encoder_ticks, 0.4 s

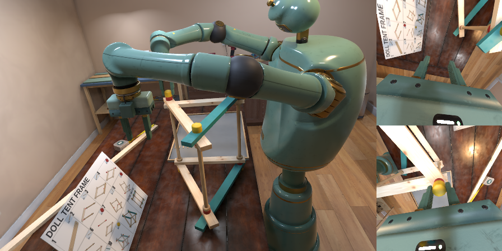R joints 116 7 -112 57 -93 108 -82, 537 -65 444, 0 0 -100, 100 3 0, 31. L joints 124 38 -120 59 -104 119 -113, 535 358 484, 0 0 -100, -100 -2 0, 46. Torso joints 545. Base. Camera 289 935 825, 16 -86 -48, -99 -11 -12
3373,2125,770,2693,988,3277,1120,31,3459,2475,684,2720,864,3401,761,46,545,0,0,2048

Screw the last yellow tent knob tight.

3367,2125,776,2690,980,3284,1704,0,3459,2475,685,2720,864,3402,761,46,545,0,0,2048
